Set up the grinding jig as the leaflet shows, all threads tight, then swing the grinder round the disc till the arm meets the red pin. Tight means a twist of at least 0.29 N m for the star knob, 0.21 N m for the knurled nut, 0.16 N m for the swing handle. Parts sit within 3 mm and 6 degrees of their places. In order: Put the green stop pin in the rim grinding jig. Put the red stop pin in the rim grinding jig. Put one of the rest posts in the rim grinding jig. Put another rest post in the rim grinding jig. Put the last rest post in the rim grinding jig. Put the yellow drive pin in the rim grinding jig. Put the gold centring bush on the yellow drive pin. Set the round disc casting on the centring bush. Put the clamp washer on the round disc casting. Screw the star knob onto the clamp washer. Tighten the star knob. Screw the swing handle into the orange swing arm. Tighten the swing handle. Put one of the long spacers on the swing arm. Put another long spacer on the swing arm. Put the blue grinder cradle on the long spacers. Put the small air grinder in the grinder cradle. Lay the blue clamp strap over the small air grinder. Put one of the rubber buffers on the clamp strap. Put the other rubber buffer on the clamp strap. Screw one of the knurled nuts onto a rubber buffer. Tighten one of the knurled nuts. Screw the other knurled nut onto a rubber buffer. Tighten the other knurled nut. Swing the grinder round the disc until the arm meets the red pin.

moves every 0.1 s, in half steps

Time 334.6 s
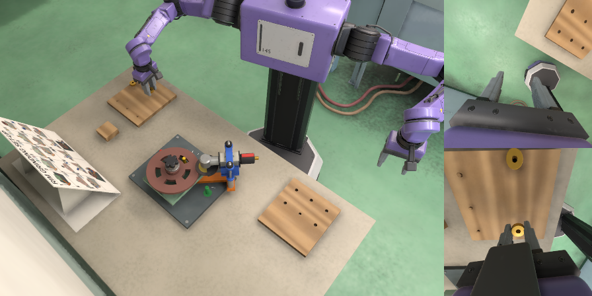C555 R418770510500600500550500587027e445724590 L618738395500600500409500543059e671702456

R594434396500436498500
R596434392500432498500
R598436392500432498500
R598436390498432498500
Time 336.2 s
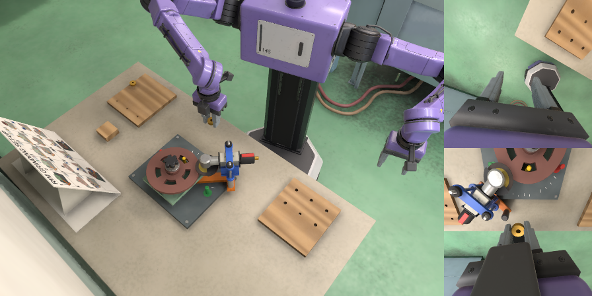C555 R485731435499600501411499546027e444665510 L618738395500600500409500543059e671702456

R582470410498442498500
R563480430498456498500
R540492454498472498500
R521500472498484498500
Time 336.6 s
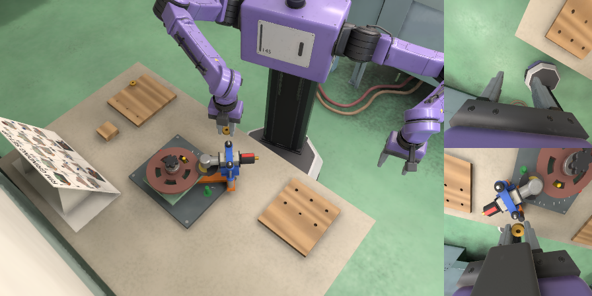C555 R495728424499600501403499523027e455665497 L618738394500600500409500543059e671702456

R509502487
hold
hold
hold
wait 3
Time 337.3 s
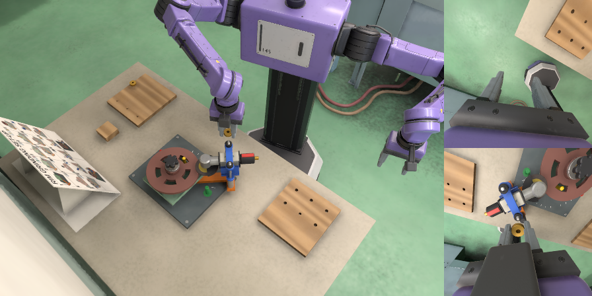C555 R496729423500600500402500521027e456665496 L618738395500600500409500543059e671702456

R500518500
R500538500
R500554500
R500556500
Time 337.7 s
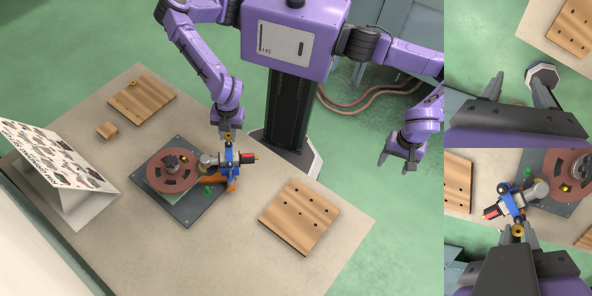C555 R496735423500600500402500521027e456667495 L618738395500600500409500543059e671702456

R500544500
R500530500
R500514500
hold
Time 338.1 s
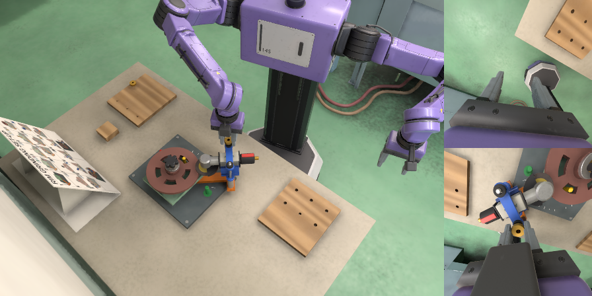C555 R496739423500600500402500521027e455670494 L618738395500600500409500543059e671702456

hold
hold
R500504500500548500500
R500504500500596500500
R500504500500636500500
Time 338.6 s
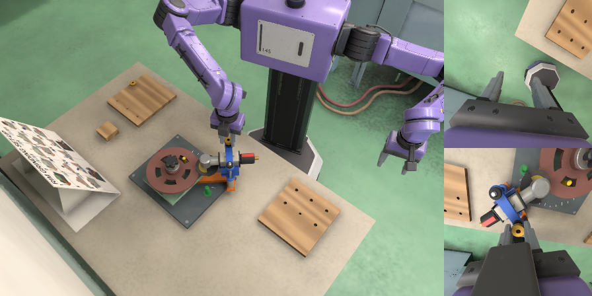C555 R496739423500600500409500541027e455670494 L618738395500600500409500543059e671702456

R500504500500646500500
R500502500500650500500
R500502500500650500500
R500502500500650500500
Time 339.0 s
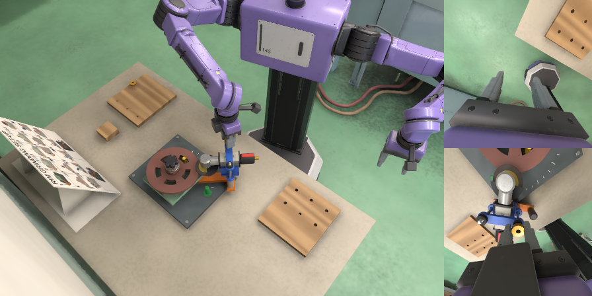C555 R496740423500600500461500592027e455670494 L618738395500600500409500543059e671702456

R500502500500650500500
R500502500500650500500
R500502500500650500500
R500502500500648500500
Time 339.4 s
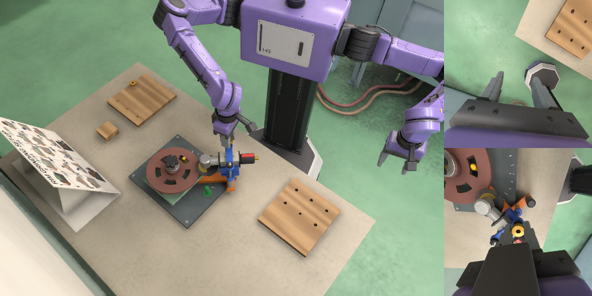C555 R496740423500600500555500583027e454670494 L618738395500600500409500543059e671702456

R500502500500648500500
R500502500500648500500
R500502500500650500500
R500502500500650500500
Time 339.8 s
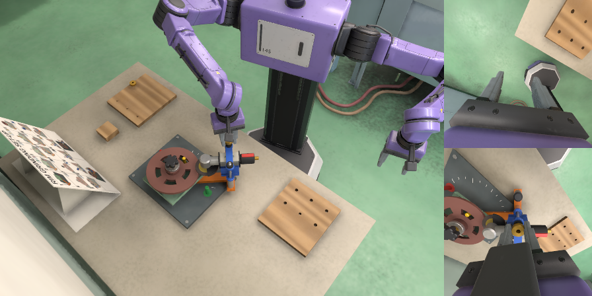C555 R496740423500600500599500512027e454670494 L618738395500600500409500543059e671702456

R500502500500650500500
R500502500500648500500
R500502500500648500500
R500502500500648500500e506494499
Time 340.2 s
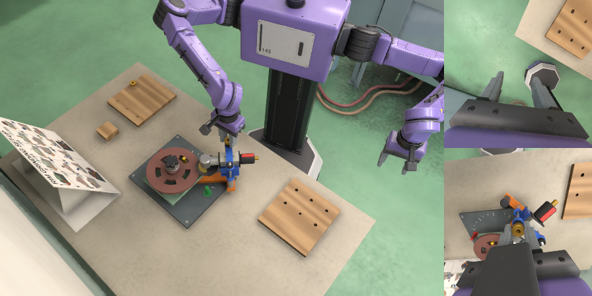C555 R496740423500600500573500432027e454670494 L618738395500600500409500543059e671702456

R500500498500650500500
R500500498500650500500
R500500500500650500500
R500500500500648500500
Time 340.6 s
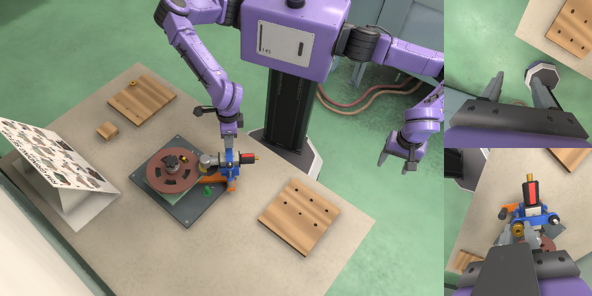C555 R496740423500600500495500400027e455669494 L618738395500600500409500543059e671702456

R500500500500648500500
R498500500500648500500
R498500500500640500500
R498500500500600500500
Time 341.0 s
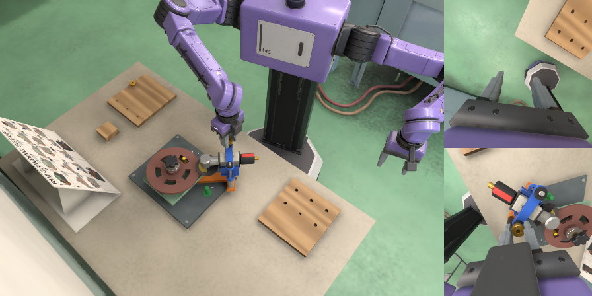C555 R496740423500600500421500439027e456669494 L618738395500600500409500543059e671702456

R500500500500554500500
hold
hold
hold
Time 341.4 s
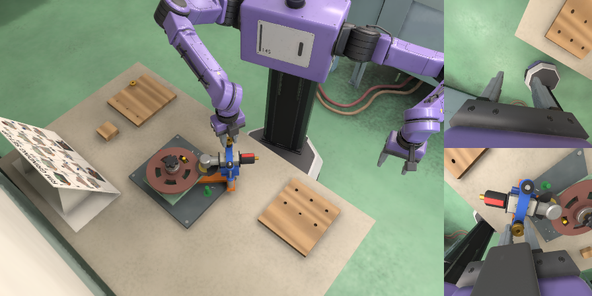C555 R496740423500600500409500459027e456669494 L618738395500600500409500543059e671702456

R500500500500452500512
R500500500500402500500
R498500500500362500500
R498500500500352498500
